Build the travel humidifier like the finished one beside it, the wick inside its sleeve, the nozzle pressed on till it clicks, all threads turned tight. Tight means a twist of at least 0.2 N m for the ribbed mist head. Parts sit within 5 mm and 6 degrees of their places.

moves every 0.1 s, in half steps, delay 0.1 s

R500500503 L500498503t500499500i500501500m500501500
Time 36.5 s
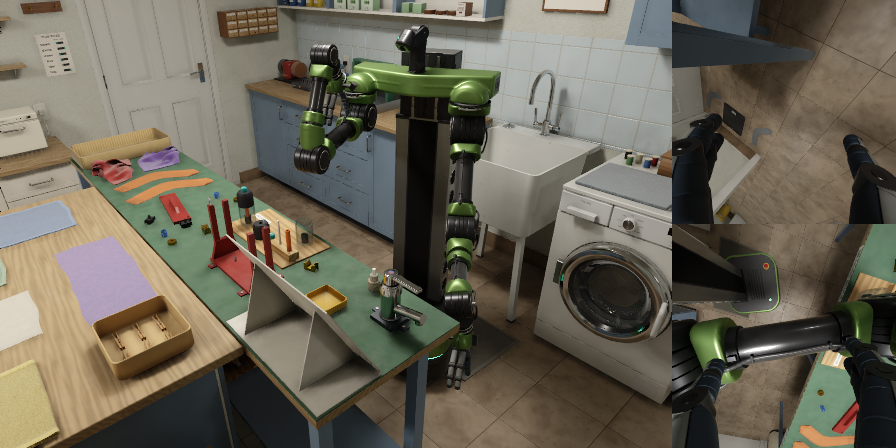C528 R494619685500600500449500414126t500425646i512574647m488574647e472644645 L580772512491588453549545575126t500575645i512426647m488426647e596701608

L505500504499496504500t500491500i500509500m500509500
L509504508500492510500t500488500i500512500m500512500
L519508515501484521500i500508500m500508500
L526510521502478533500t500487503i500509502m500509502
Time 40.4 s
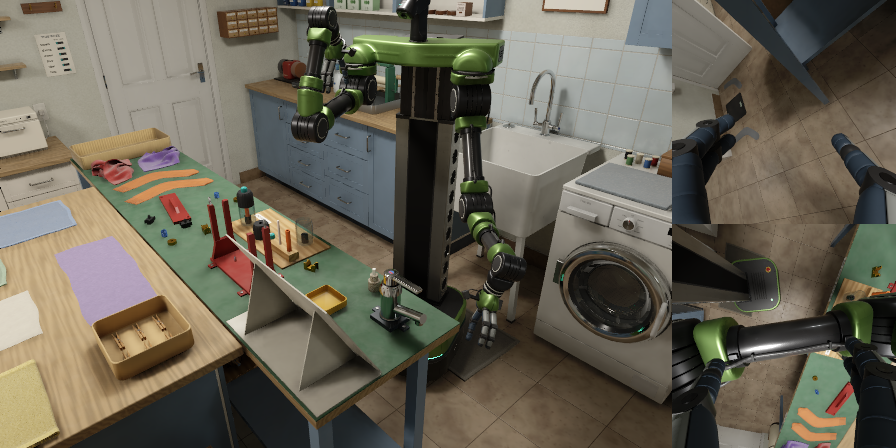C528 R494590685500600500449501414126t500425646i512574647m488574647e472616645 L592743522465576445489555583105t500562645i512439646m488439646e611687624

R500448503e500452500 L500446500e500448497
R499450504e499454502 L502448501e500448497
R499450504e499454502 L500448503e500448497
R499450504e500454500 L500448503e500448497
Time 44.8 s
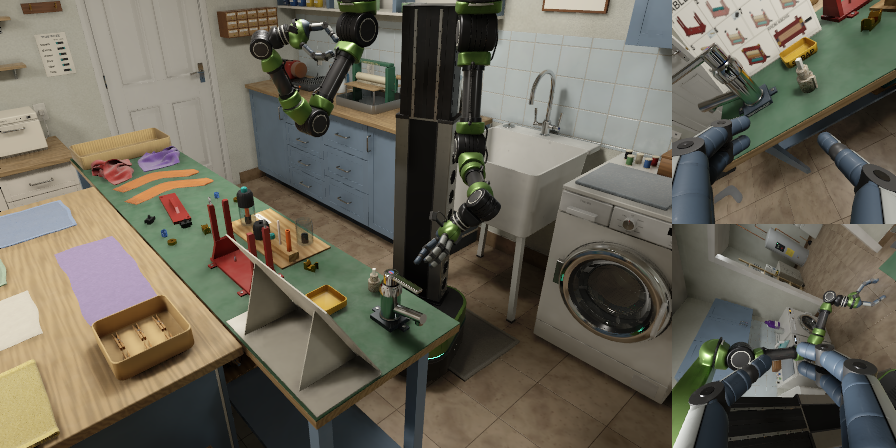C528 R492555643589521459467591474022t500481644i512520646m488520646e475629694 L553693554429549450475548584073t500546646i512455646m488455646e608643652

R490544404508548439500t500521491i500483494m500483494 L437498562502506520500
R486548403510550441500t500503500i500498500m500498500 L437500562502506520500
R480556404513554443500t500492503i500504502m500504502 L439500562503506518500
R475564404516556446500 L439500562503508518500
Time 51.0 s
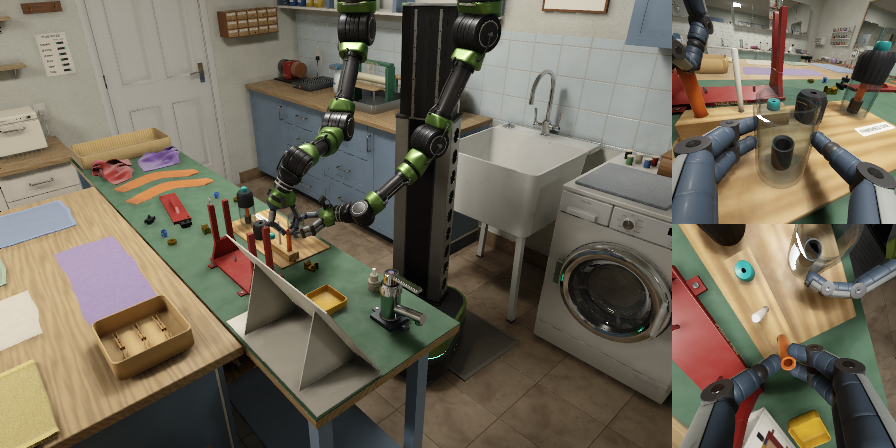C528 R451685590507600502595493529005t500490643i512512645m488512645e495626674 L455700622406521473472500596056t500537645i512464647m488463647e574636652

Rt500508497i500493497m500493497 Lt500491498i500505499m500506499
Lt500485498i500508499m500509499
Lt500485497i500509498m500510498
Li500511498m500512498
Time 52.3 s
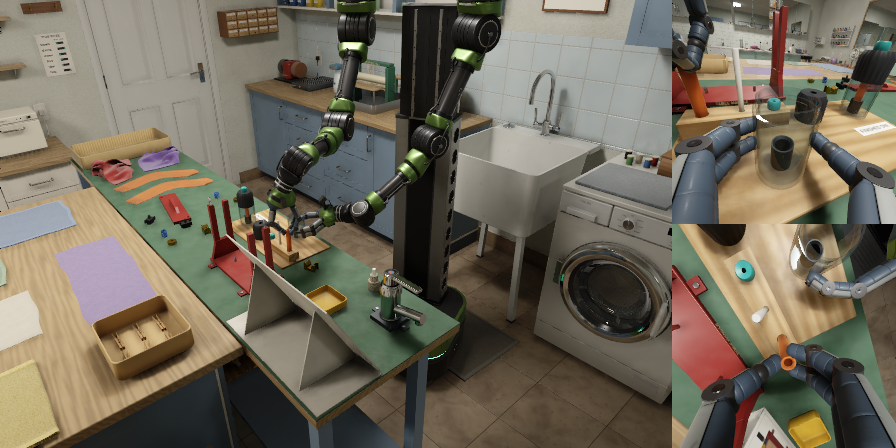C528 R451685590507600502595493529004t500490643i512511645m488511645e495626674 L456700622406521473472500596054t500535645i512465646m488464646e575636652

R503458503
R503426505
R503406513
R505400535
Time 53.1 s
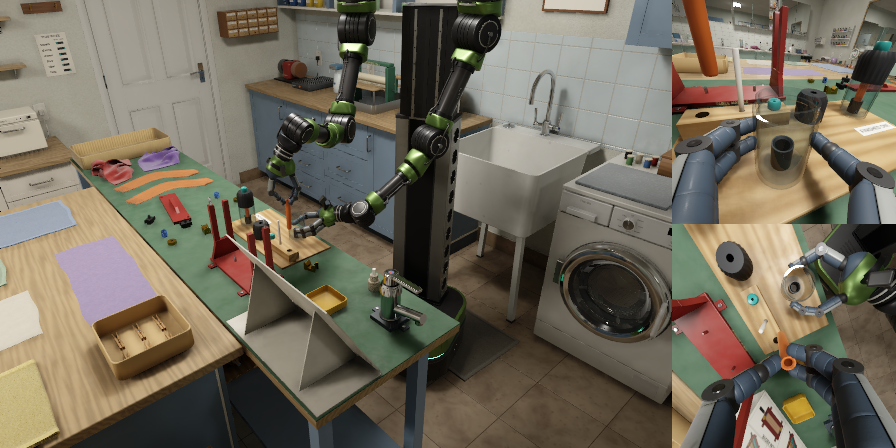C528 R452660604507600502595493529004t500490643i512511645m488511645e497632683 L456700622406521473472500596053t500535645i512465646m488464646e575636652

R511486610
R509492587
R508494560
R505496532
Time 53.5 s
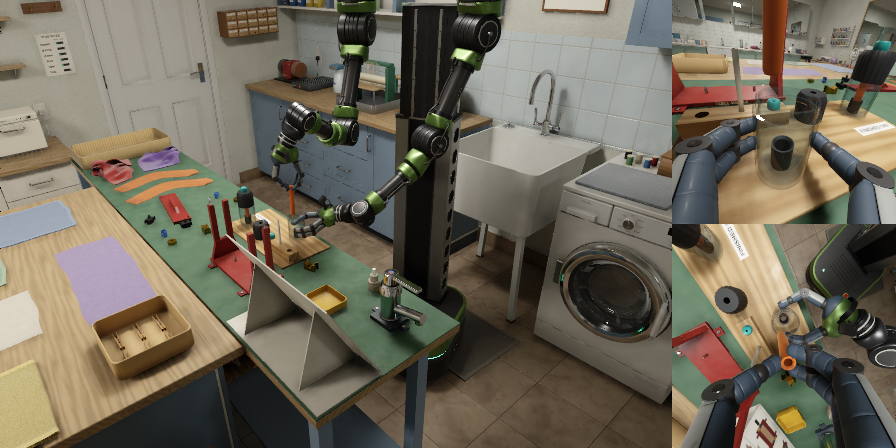C528 R453658620507600502595493529004t500490643i512511645m488511645e500638695 L456700622406521473472500596053t500535645i512465646m488464646e574636652

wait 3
R503498503
hold
hold
R502498501
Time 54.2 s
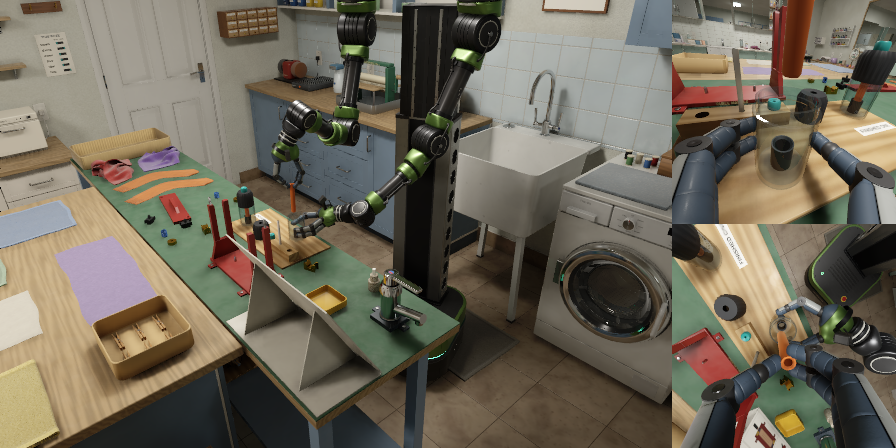C528 R453658622507600502595493529004t500490643i512511645m488511645e501638696 L456700622406521473472500596053t500535645i512465646m488464646e574636652

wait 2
R503510500
R504520501
R504530501501500498500
R504530501
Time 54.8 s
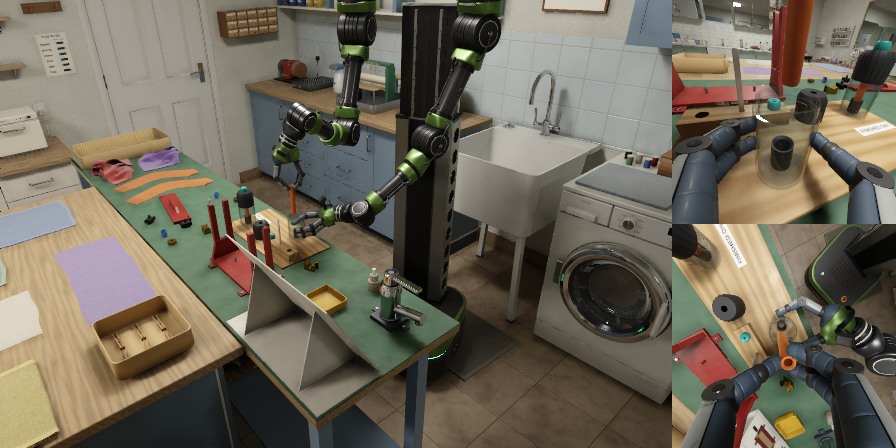C528 R453661622507600502595493529004t500490643i512511645m488511645e501638697 L456700622406521473472500596053t500535645i512465646m488464646e574636652

R503530500501500498500
R504530501
R504532501501500498500
R504530501
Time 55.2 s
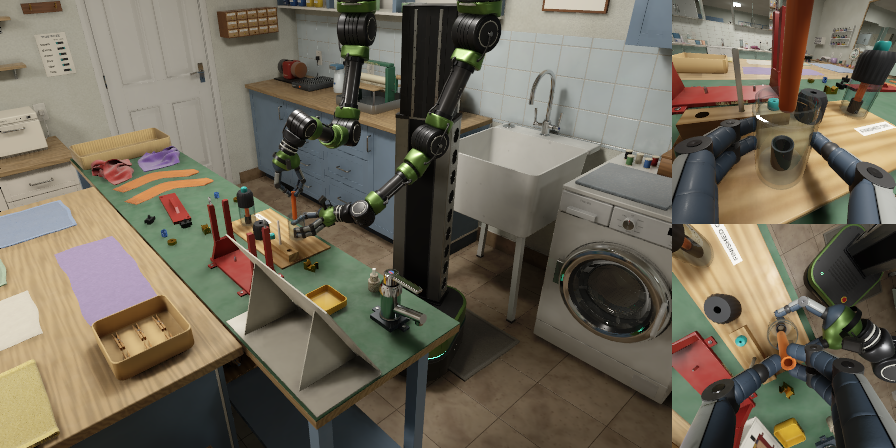C528 R454667622508600503595491529004t500490643i512511645m488511645e501639698 L456700622406521473472500596053t500535645i512465646m488464646e574636652

R504530501
R503530500
R503528500
R502528501
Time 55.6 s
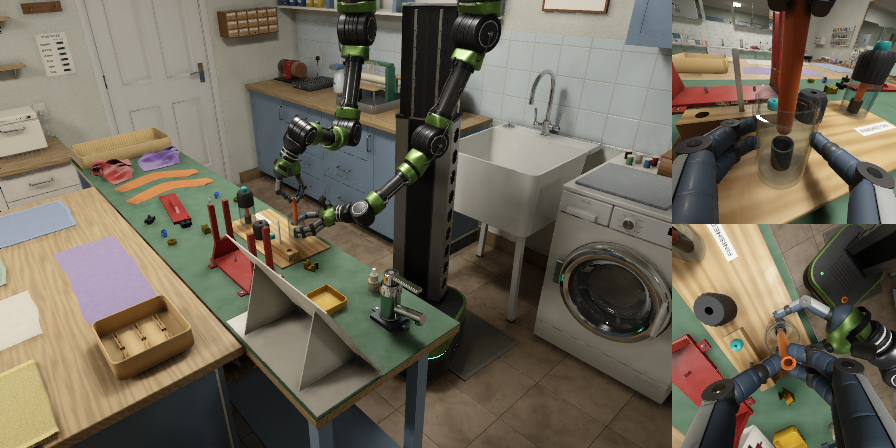C528 R454673622509600504595491529004t500490643i512511645m488511645e502640699 L456700622406521473472500596053t500535645i512465646m488464646e574636652

R502532501500500500500
R502538501
R502544501
R503542503
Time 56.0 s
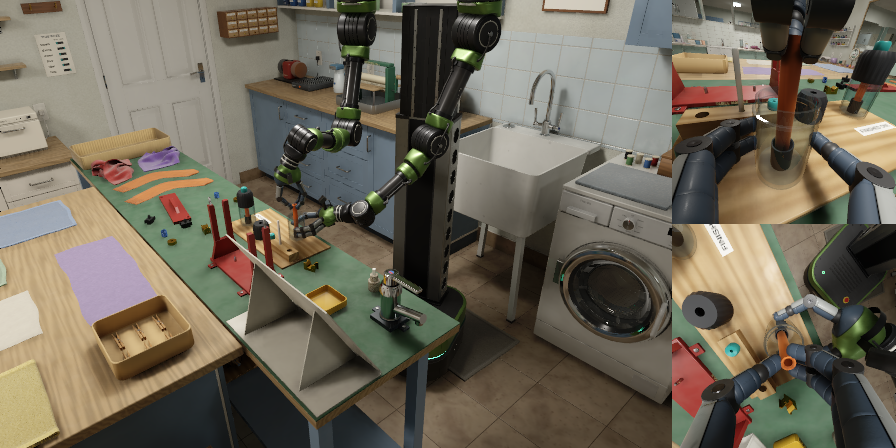C528 R454679621509600504595490529004t500490643i512511645m488511645e503640700 L456700622406521473472500596053t500535645i512465646m488464646e574636652

R503530503
hold
hold
hold
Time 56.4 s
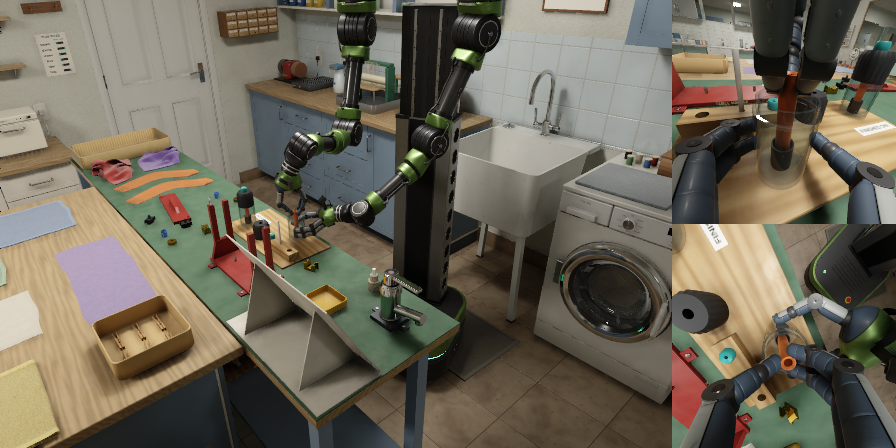C528 R454684622509600504595491529005t500490644i512511645m488512645e503640701 L456700622406521473472500596053t500535645i512465646m488464646e574636652

Rt500504499i500496499m500497499 Lt500480496i500517497m500518497
R502498501t500501500i500499500m500499500 Lt500474492i500522495m500522495
R502496501t500499500i500502500m500502500 Lt500473492m500523495
R503494500t500497500i500503500m500503500 Lt500473492i500522495
R501476498500502500500t500496500i500504500m500504500
R498456493500506500500t500500499i500499500m500499500
R485444467500514500500t500498500i500501500m500501500
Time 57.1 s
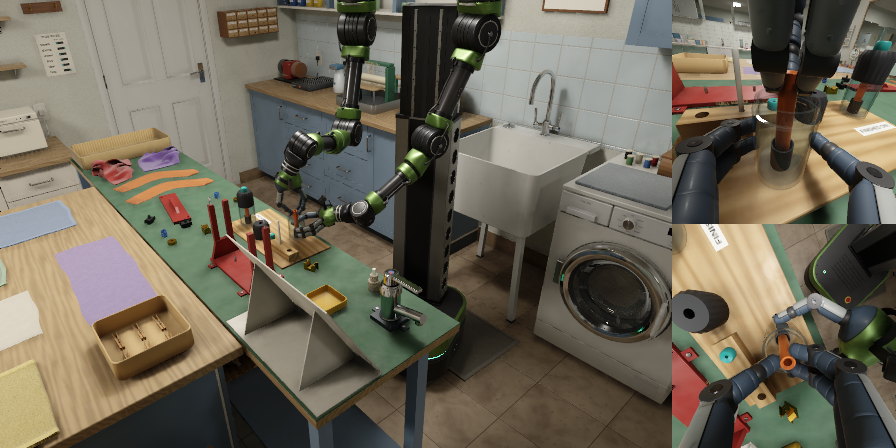C528 R454681621509600504595490529011t500486644i512515646m488515645e503640700 L456700622406521473472500596052t500534645i512465646m488464646e574636652

R469444436499522502500t500497501i500502501m500502501
R455456409499526502500t500495502
R452470401499526502500i500503501m500503501
R459480417499520502500
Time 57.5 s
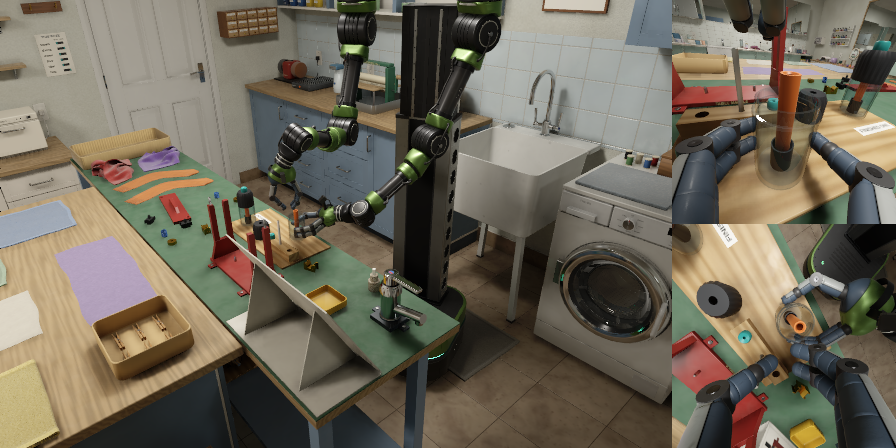C528 R449673612509600502598491518015t500484645i512516646m488516646e498635690 L456700622406521473472500596052t500534645i512465646m488464646e574636652

R471486440499514502500
R486490470499508502500t500499500
R496494489
hold
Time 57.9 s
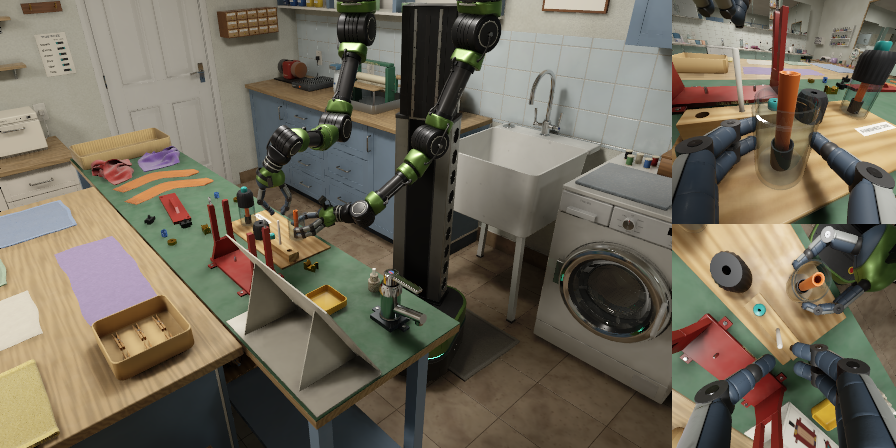C528 R443671600509600502599491508018t500482645i512517647m488517646e492627678 L456700622406521473472500596052t500534645i512465646m488464646e575636652

hold
hold
hold
hold
R502510501498500499500
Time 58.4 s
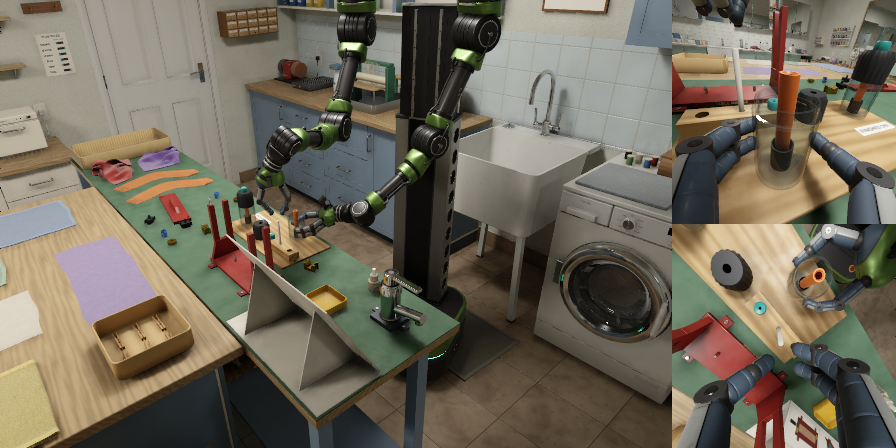C528 R443671599508600501599492507019t500481645i512517647m488518646e492627677 L456700622406521473472500596052t500534645i512465646m488464646e575636652

R501524498t500504500i500496500m500496500
R501538498t500505500i500495500m500495500
R503542500t500501500i500498500m500499500
R502538501t500505499i500496499m500496499
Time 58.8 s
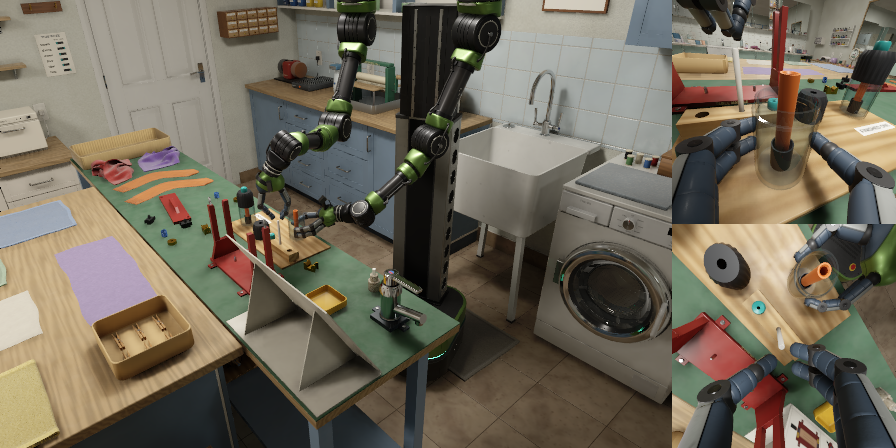C528 R443676599509600501599491508012t500485645i512514647m488514647e492627678 L456700622406521473472500596052t500534645i512465646m488464646e575636652

R502532501t500502500i500498500m500499500
R502518501t500505499i500496499m500496499
Rt500499500i500501500m500501500
Ri500501500m500500501
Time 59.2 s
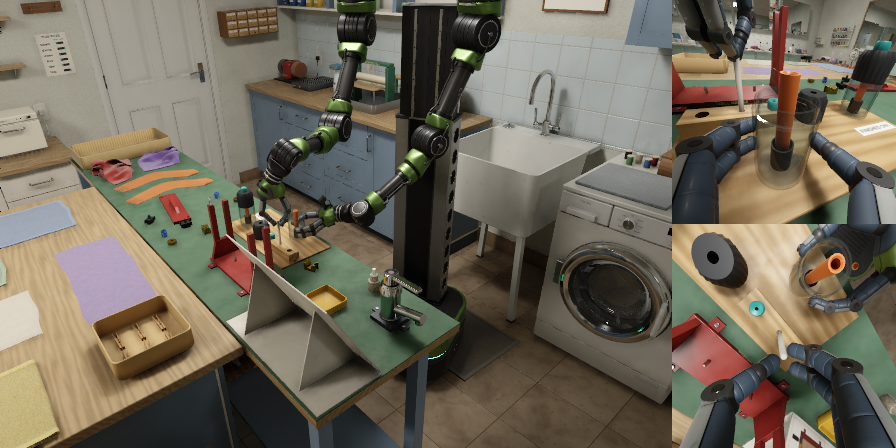C528 R443681599509600501599491508007t500488645i512511646m488512646e492627678 L456700622406521473472500596052t500534645i512465646m488464646e575636652

Rt500503501i500497501m500497501
Ri500496500
Ri500495500m500494500
Rt500505500i500494500m500494500
Rt500502499i500498499m500499499
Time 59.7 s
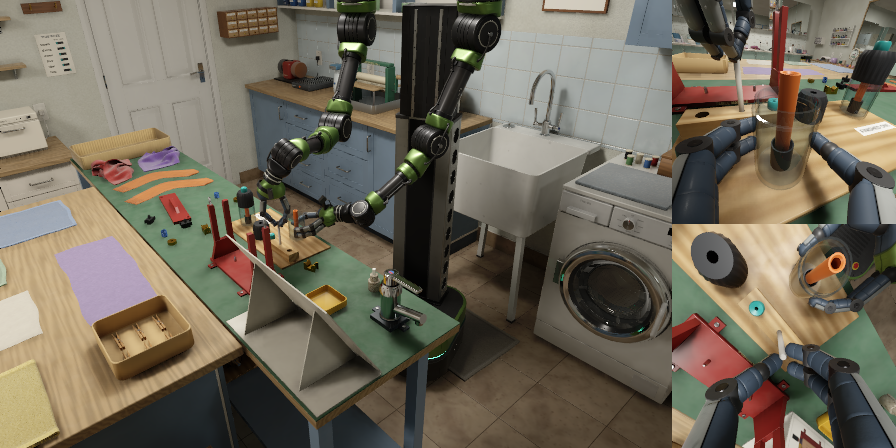C528 R443681599509600500599491508003t500490646i512510647m488509647e492627678 L456700622406521473472500596052t500534645i512465646m488464646e575636652

Rt500505497i500496498m500498498
Rt500508496i500494496m500497497
Rt500508496i500493497m500495498
Ri500492497
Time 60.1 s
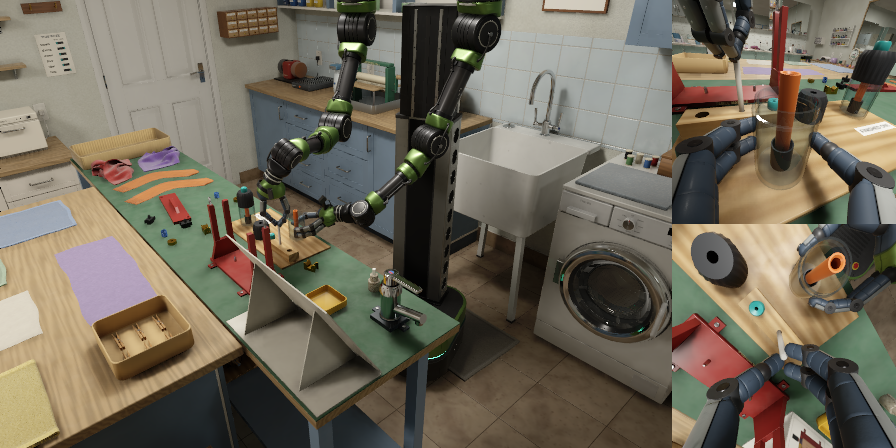C528 R443681599509600500599491508000t500492645i512509647m488506645e492627678 L456700622406521473472500596052t500534645i512465646m488464646e575636652

hold
hold
R502482501
R502462501
R503432503
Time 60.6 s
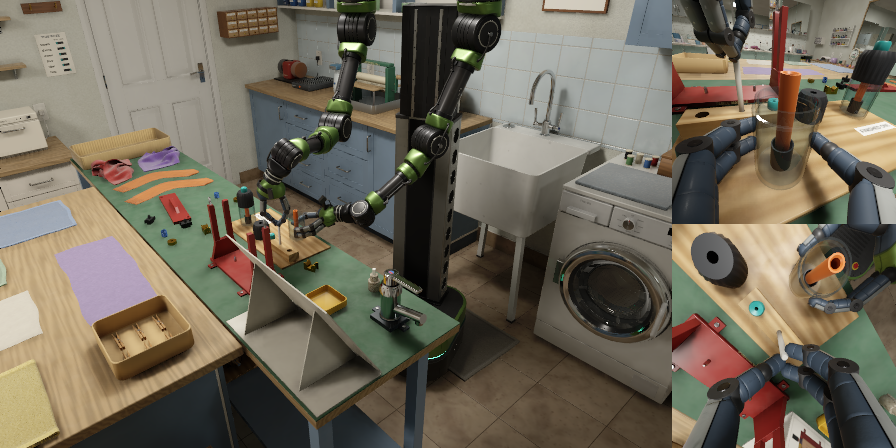C528 R443680599509600501599491508000t500493644i512510647m488503645e492627678 L456700622406521473472500596052t500534645i512465646m488464646e575636652

R505412507
R510398516
R519398531t500505498i500491496
R534412553
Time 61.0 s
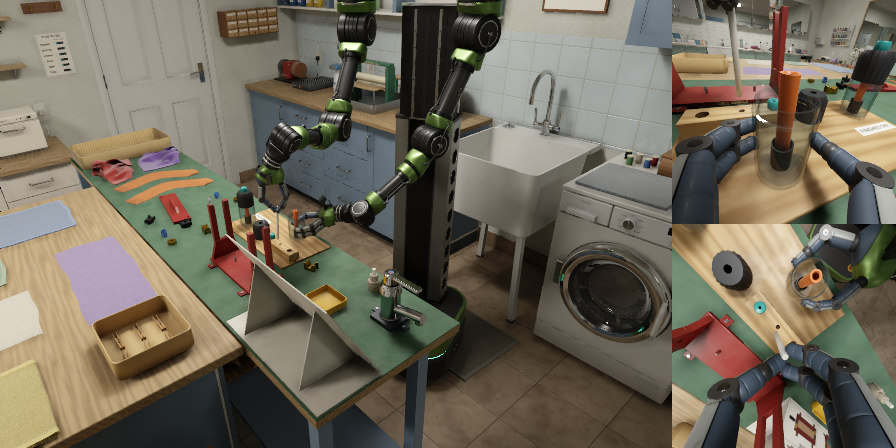C528 R443664600509600500599491508000t500493644i512510647m488503645e492627678 L456700622406521473472500596052t500534645i512465646m488464646e575636652

R544430572
R548450583
R547466582
R539480566501500498500
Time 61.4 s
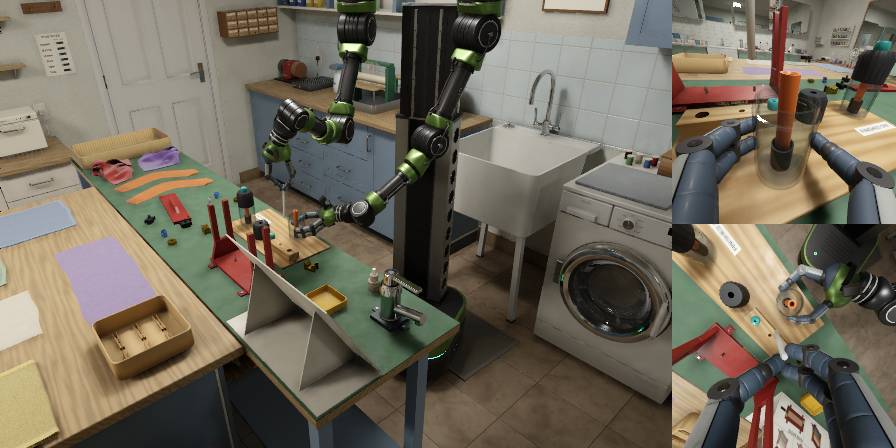C528 R450653611508600500599492508000t500493644i512509647m488503645e496631684 L456700622406521473472500596052t500534645i512465646m488464646e575636652

R530488548
R517492527
hold
R503498503
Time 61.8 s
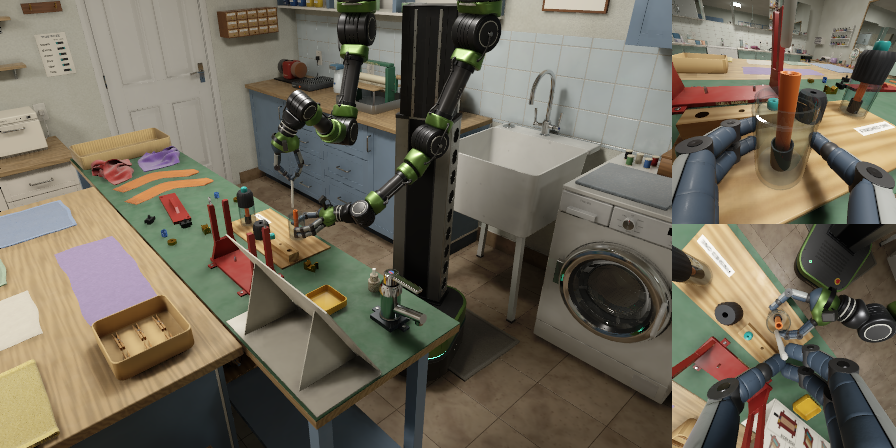C528 R455650620509600500599491507000t500493644i512509647m488503645e499635690 L456700622406521473472500596052t500534645i512465646m488464646e574636652

hold
hold
hold
hold
R502508501505500494500
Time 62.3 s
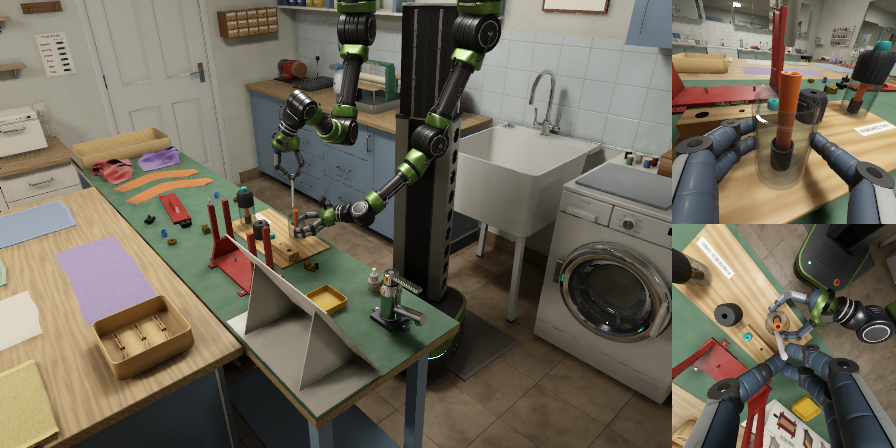C528 R455650620509600500599491507000t500493644i512509647m488503645e499635690 L456700622406521473472500596052t500534645i512465646m488464646e574636652

R501520498510500490500
R500526497510500490500
R500528500 Lt500474493i500523494m500524494
R502538501
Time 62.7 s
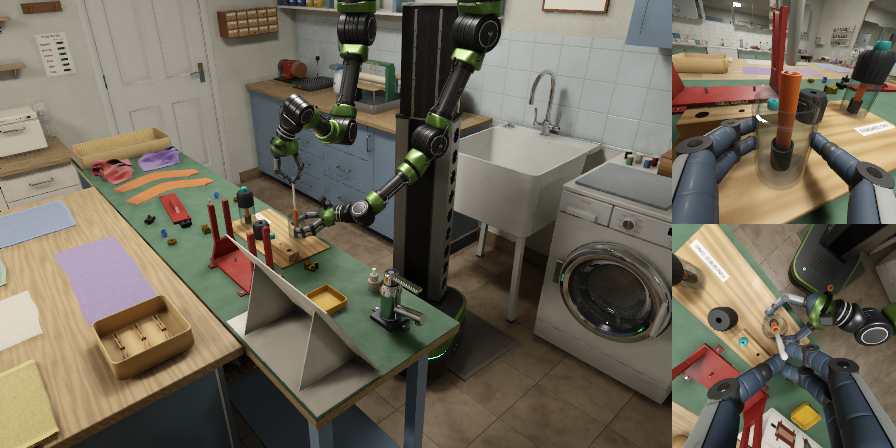C528 R455653620514599505599486507000t500493644i512509647m488503645e498634688 L456700622406521473472500596052t500534645i512465646m488464646e574636652

R503552503i500490496
R503564503
R502570501
R502574501
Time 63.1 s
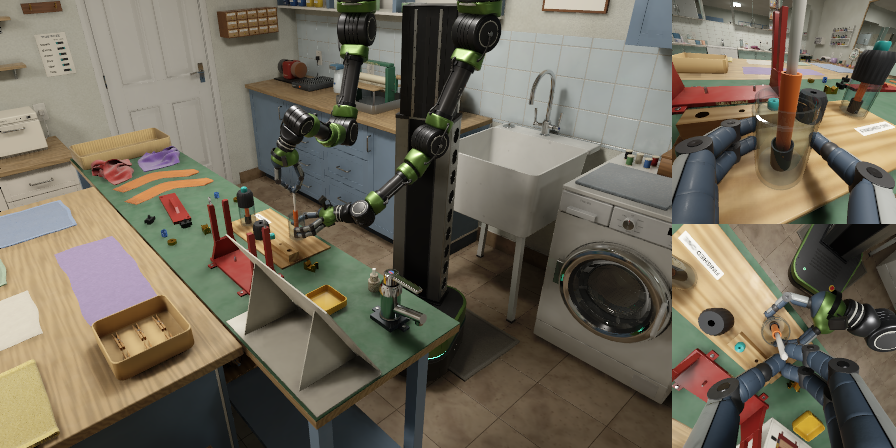C528 R455663620514599506599485507000t500493644i512509647m488503645e499636691 L456700622406521473472500596052t500534645i512465646m488464646e575636652

R502574501
R502566501
R503554503
R503532500
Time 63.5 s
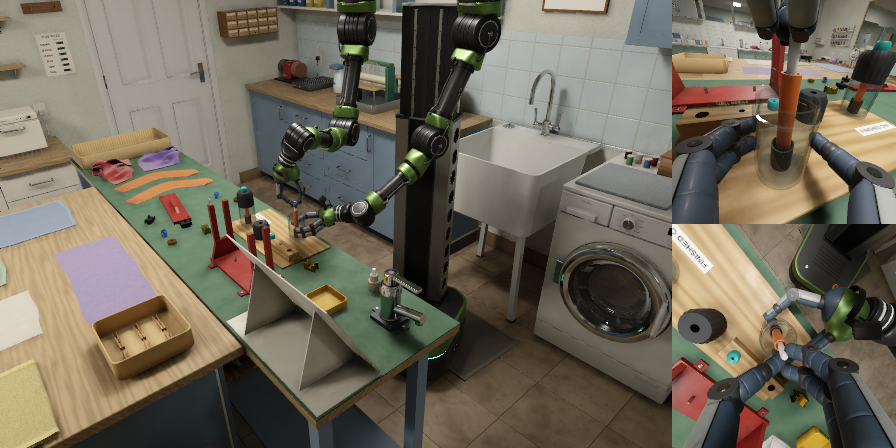C528 R455676620515599506599485507000t500493644i512509647m488503645e500637694 L456700622406521473472500596052t500534645i512465646m488464646e574636652

hold
R502502501499500502500
hold
hold
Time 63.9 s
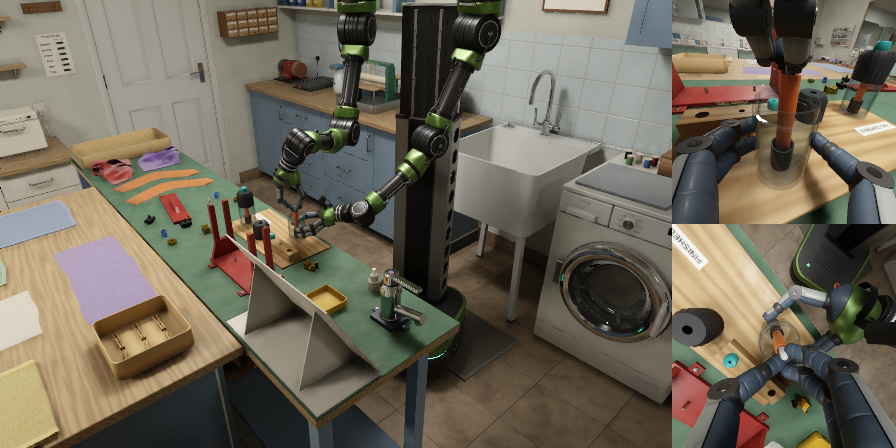C528 R455679620514599505599486507000t500493644i512509647m488503645e501638695 L456700622406521473472500596052t500534645i512465646m488465646e574636652

Rt500503499i500492497
R502496501t500501500i500497499m500499500
Rt500499500i500501500m500501500
R503494500t500498500i500502500m500503500
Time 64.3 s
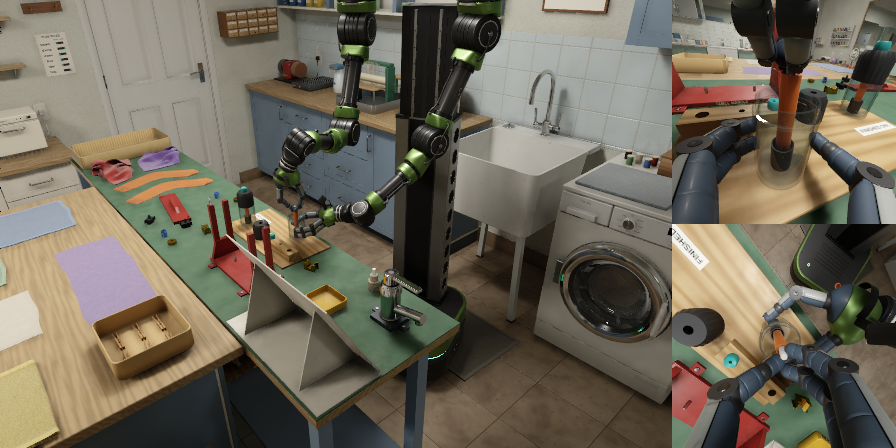C528 R455679620514599505599486507000t500492645i512510647m488503645e501638695 L456700622406521473472500596052t500534645i512465646m488465646e574636652

R503478500500504500500t500497500i500503500m500504500
R498462499499508502500t500501500i500499500m500501500
R474460491496522507500t500496500i500504500m500505501
R447472480497536513500t500487500i500512500m500515501
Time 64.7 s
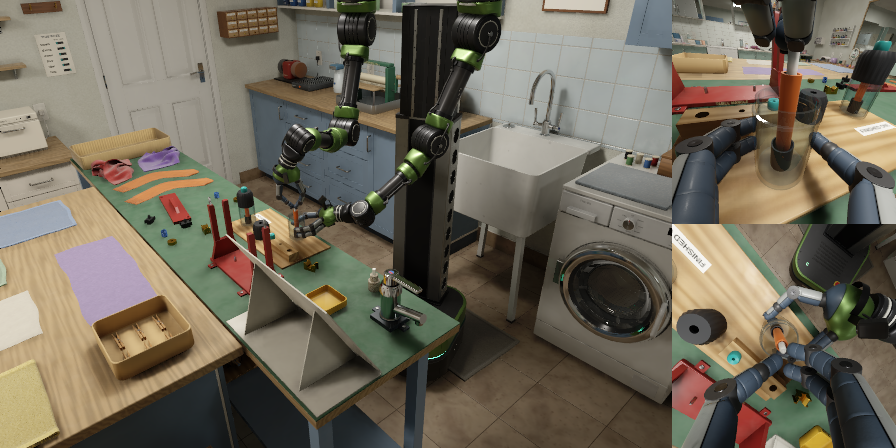C528 R454675620513599504599486504001t500490645i512512647m488506645e500638695 L456700622406521473472500596052t500534645i512465646m488464646e574636652

R420498468497544516500t500485500m500517501
R408526464497546516500m500514501
R420556468497536513500
R442572479498524509500
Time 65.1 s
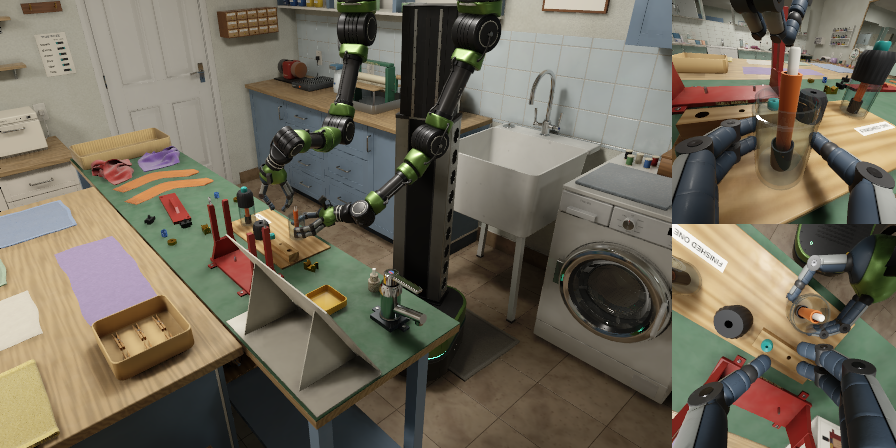C528 R438678613504600500597496475030t500476645i512523647m488522646e493632685 L456700622406521473472500596052t500534645i512465646m488465646e574636652

R470570489
R488554498
R499530502499502502500
hold
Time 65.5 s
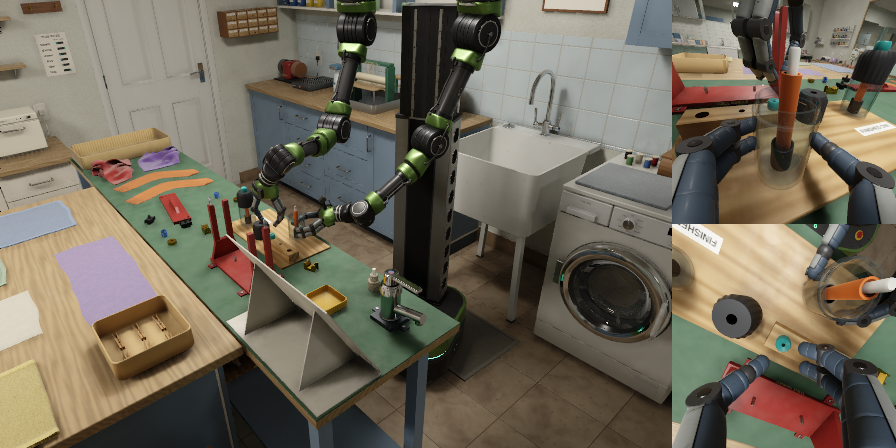C528 R434688612503600500596497471031t500475645i512524647m488523646e491630683 L456700622406521473472500596052t500534645i512465646m488465646e575636652

hold
hold
R503498500
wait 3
R502510501
R501524498t500503500i500497499m500497500
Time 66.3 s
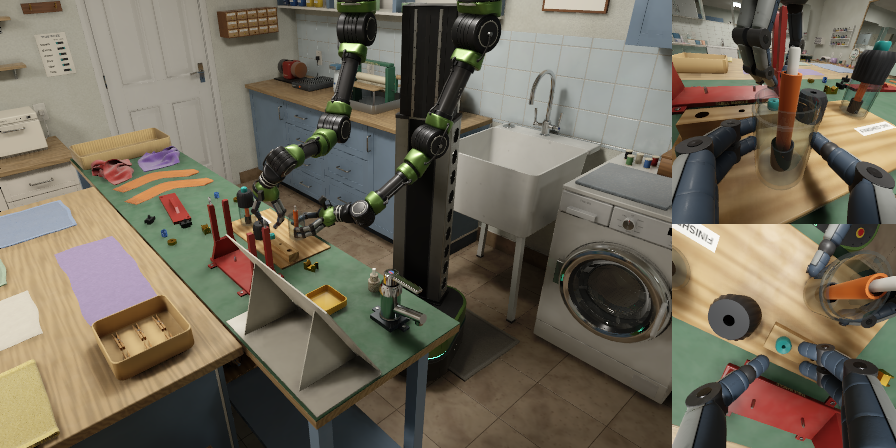C528 R434689612502600499595497470031t500475645i512524647m488523646e491630683 L456700622406521473472500596052t500534645i512465646m488465646e575636652

R501536498t500504499i500495499
R501542498t500502501i500497500
R503538500t500505499i500495499m500496499
R502530501t500513496i500490497m500490497
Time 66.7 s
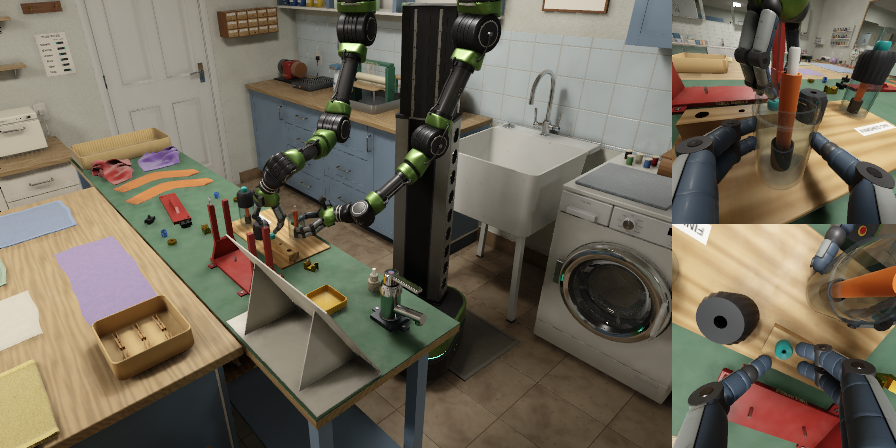C528 R434696611503600499595497470025t500478645i512520646m488521646e491629682 L456700622406521473472500596052t500534645i512465646m488465646e575636652

R502516501t500499500i500501500m500500501
R502506501t500496501
Rt500493503i500506502m500505502
Rt500501501i500498501m500497500
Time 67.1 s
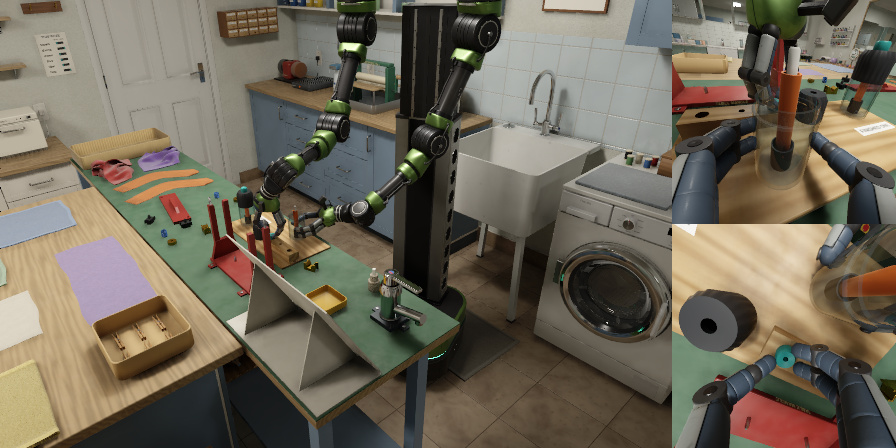C528 R434699611502600499595497470022t500480645i512519646m488519647e491629682 L456700622406521473472500596052t500534645i512465646m488465646e575636652

Rt500504501m500495500
Rt500505500i500495500m500495500
Rt500505500i500495500m500495500
Rt500502499i500499499m500499499
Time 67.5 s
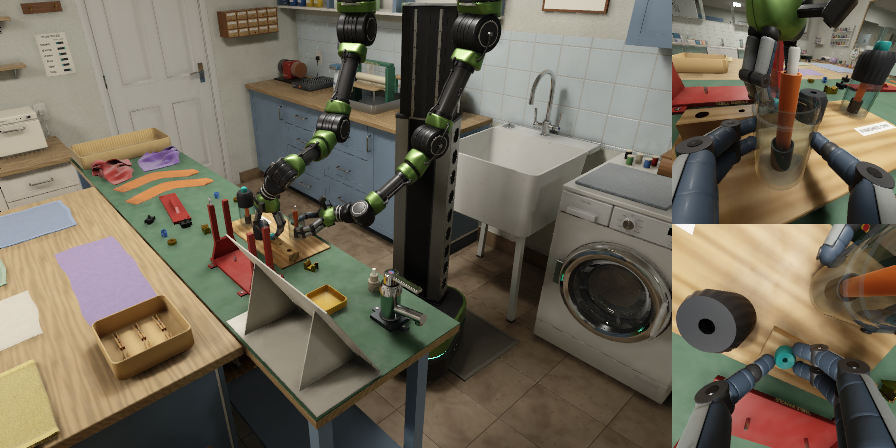C528 R434699611502600499595497470017t500482646i512517647m488516647e491629682 L456700622406521473472500596052t500534645i512465646m488465646e575636652

Rt500509496i500493497m500493497
Rt500517492i500487495m500488495
Rt500522489i500483493m500484493
Rt500520491
Rm500484493
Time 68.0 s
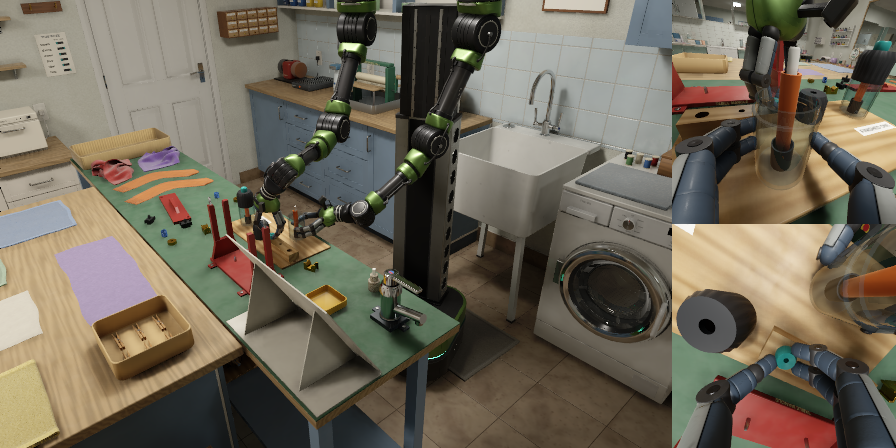C528 R434699611502600499595497470014t500485644i512516646m488515646e491629682 L456700622406521473472500596052t500534645i512465646m488465646e575636652

Rt500518492
Ri500483493
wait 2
R502480501500496500500
R501460506500492500500
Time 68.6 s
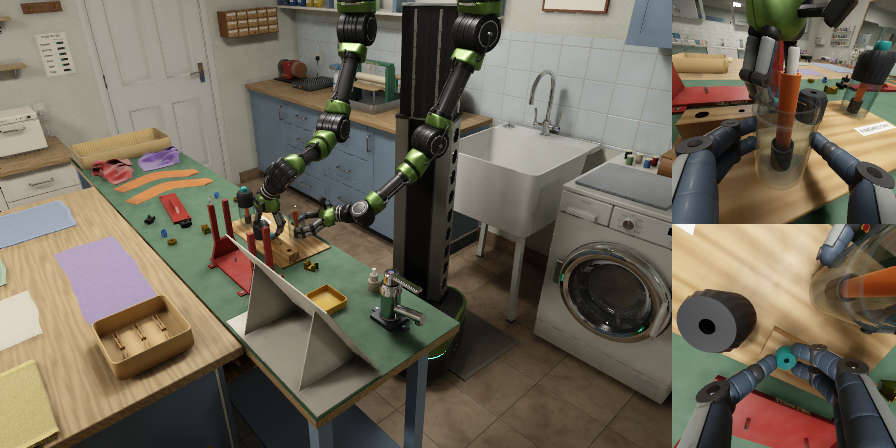C528 R434699611502600499596497470013t500485644i512516646m488515646e491629682 L456700622406521473472500596052t500534645i512465646m488465646e575636652

R489440522500480500500
R475434544500470500500
R460448565500466500500
R451472576500468500500
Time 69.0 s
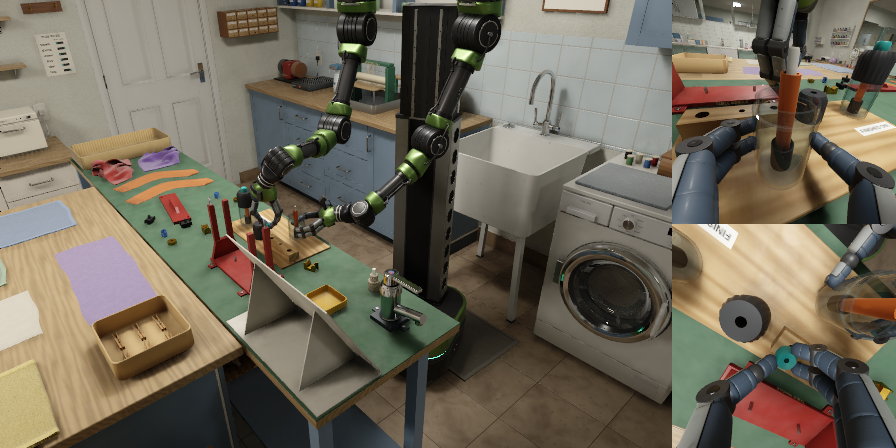C528 R431689616503600499599497483013t500485644i512516646m488515646e492632686 L456700622406521473472500596052t500534645i512465646m488465646e575636652

R457490568500474500500
R468498552500482500500
R483498527
hold
